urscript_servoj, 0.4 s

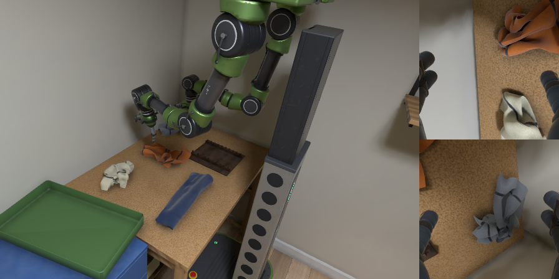R joints -5 2 97 3 -109 14, 536 -201 187, 49 -6 -87, 86 -13 49, 120, tips 0 -69 145, 12 68 147, -12 68 147. L joints -15 16 79 13 -104 0, 597 25 189, 43 -32 -84, -86 12 -49, 120, tips 0 69 146, 12 -68 147, -12 -68 146. Torso joints 838. Base. Camera -231 986 939, 37 -77 -52, -86 -50 13
servoj([-0.0905, 0.0346, 1.6969, 0.0474, -1.8967, 0.2431]) # right
rq_move(13) # right
set_thumb([0.000, -0.069, 0.145]) # right
set_index([0.012, 0.068, 0.147]) # right
set_middle([-0.012, 0.068, 0.147]) # right
servoj([-0.2543, 0.2741, 1.3727, 0.2320, -1.8073, -0.0031]) # left
rq_move(13) # left
set_thumb([0.000, 0.069, 0.146]) # left
set_index([0.012, -0.068, 0.147]) # left
set_middle([-0.012, -0.068, 0.146]) # left
set_torso([0.838])
set_base([0.000, 0.000, 0.0000])

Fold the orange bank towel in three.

servoj([-0.0818, 0.0508, 1.6670, 0.0477, -1.8894, 0.2337]) # right
rq_move(14) # right
servoj([-0.2563, 0.2949, 1.3336, 0.2316, -1.7945, -0.0037]) # left
rq_move(12) # left
set_index([0.012, -0.068, 0.146]) # left
set_middle([-0.012, -0.068, 0.147]) # left
set_base([-0.003, 0.002, 0.0028])
